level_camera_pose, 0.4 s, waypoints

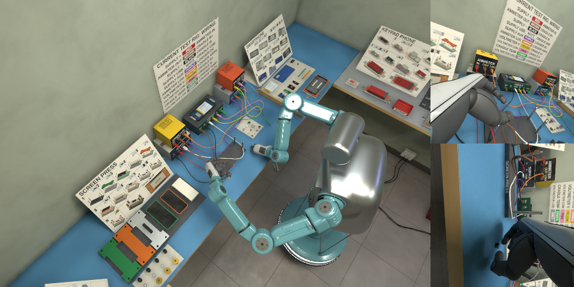R 253 1464 889, 18 74 65, -96 -2 29, 10, tips 18 29 107, 18 64 108, 6 43 74. L 19 1305 715, 50 47 73, 82 0 -57, 11, tips 15 -28 125, 15 -66 125, 6 -43 74. Base. Camera 1474, -1 85 53, 100 1 0
R563866472518574565404498529010t500500500i500500500m500500500 L505826429550547573582500443011t500500500i500500500m500500500 B500500500

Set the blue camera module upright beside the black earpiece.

R563868472517574565404498528010t500501500i500499500 Lt499500499i500501500
